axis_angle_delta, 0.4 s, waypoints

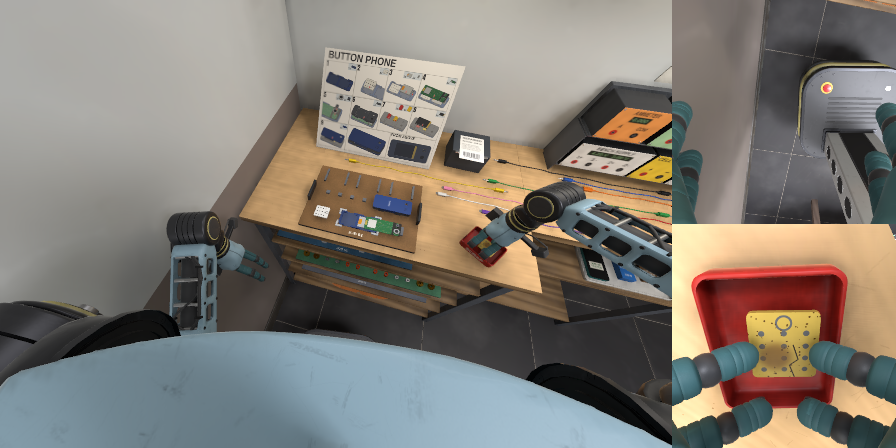R 434 -363 871, 7 6 -100, -69 73 0, 26, tips 19 -21 109, 19 21 109, -19 15 106, -19 -15 107. L 289 292 853, 0 0 -100, 0 -100 0, 112, tips 19 66 131, 19 -66 131, -19 -66 131, -19 66 131. Base. Camera 119 7 1441, 50 6 -86, 12 -99 0

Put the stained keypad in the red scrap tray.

right position: 0.2 -0.5 -1.8; rotation: -0.29 0.41 0.86 1.6; gripper: 1.1; thumb: 0.0 0.4 -0.2; index: 0.0 -0.5 -0.3; middle: 0.0 0.1 0.0; ring: 0.0 0.0 0.0
left position: 0.0 0.0 0.0; rotation: -0.63 -0.78 -0.04 0.1
base: 0.0 0.0 0.0
